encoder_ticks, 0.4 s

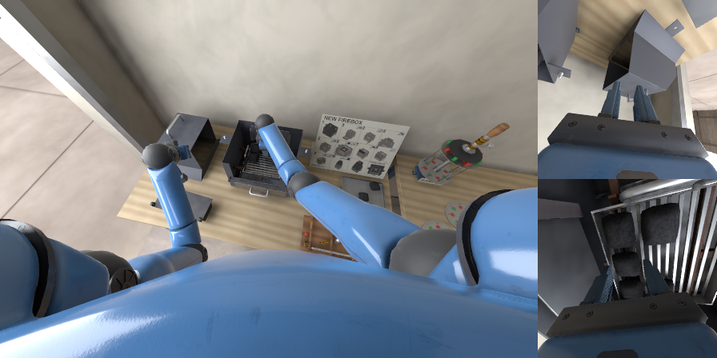R joints -20 41 52 -7 -82 -55, 674 -31 165, 20 -5 -98, -94 25 -21, 54. L joints 13 7 125 2 -91 -2, 555 316 316, 63 11 -77, -17 99 0, 26. Torso joints 718. Base. Camera 96 -4 905, 48 -3 -88, -6 -100 0
1824,2509,2634,1970,1114,1424,54,2194,2124,3466,2069,1008,2023,26,718,0,0,2048

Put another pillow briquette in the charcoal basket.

1857,2476,2882,1976,924,1428,60,2192,2124,3466,2068,1008,2024,26,718,0,0,2048
